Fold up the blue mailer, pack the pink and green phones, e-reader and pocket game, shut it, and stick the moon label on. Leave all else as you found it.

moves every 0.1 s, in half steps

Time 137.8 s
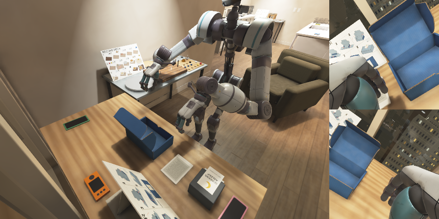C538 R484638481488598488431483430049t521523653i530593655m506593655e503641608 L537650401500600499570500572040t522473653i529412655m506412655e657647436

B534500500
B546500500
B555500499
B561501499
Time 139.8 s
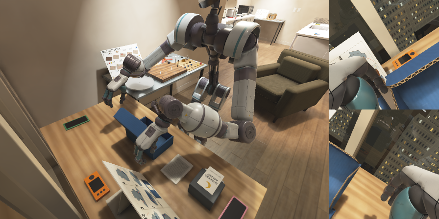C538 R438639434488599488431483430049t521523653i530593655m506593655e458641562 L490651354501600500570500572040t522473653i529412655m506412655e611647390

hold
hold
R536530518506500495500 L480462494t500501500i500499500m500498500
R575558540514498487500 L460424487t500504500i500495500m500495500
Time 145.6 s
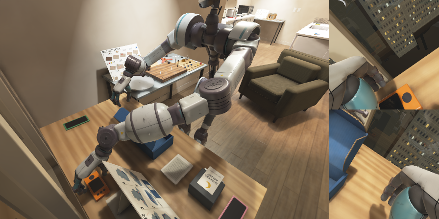C538 R443651454500600500430500429049t521523653i530593655m506593655e461639580 L431675335501600497572501569080t522492653i530392655m506392655e558583374

hold
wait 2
L502512501499498502500
L503524502
L502530501
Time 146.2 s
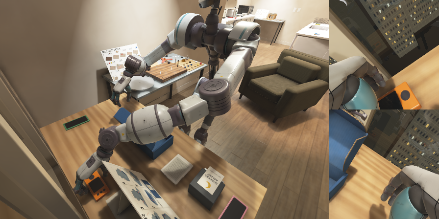C538 R443651454500600500430500429049t521523653i530593655m506593655e461639580 L432679336501600497571501570080t522492653i530392655m506392655e558585374

L499524497
L500524500
L502524501
L500514500
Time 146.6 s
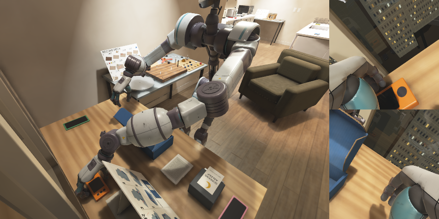C538 R443651454500600500430500429049t521523653i530593655m506593655e461639580 L432683336501600497571501570080t522492653i530392655m506392655e557588376

hold
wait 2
Lt500495500i500501500m500504500
L502500501503500499500t500491500i500505500m500507500
Lt500489500i500508500m500510500
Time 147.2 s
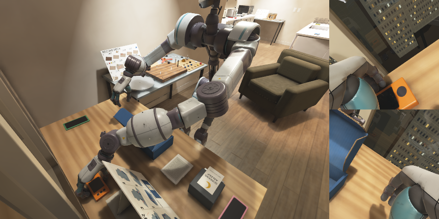C538 R443651454500600500430500429049t521523653i530593655m506593655e461639580 L432684336501600498571501570073t522488653i530393655m506395655e557589376

L500498500500500500500t500489500i500510500m500510500
Lt500496501i500511500m500511500
L500500500t500501500i500500499m500501500
Lt500486498i500506499m500503498
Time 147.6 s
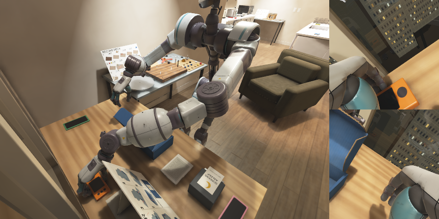C538 R443651454500600500430500429049t521523653i530593655m506593655e461639580 L432683336501600498571501570063t522485654i530402655m506402655e557589376

Lt502470495i500514498m500507498
L500498500t503461491i500522496m500513496
L500494500i500523496
L500492500t503462491i500525496m500516497
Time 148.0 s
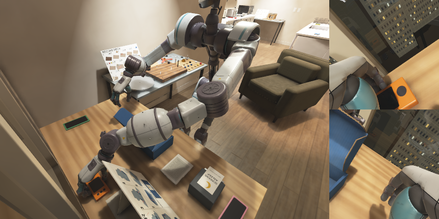C538 R443651454500600500430500429049t521523653i530593655m506593655e461639580 L432683336501600498571501570059t522481653i530401654m506401654e557589375

L498490499m500516497
L500484500
L500480500e501482496
L501476498
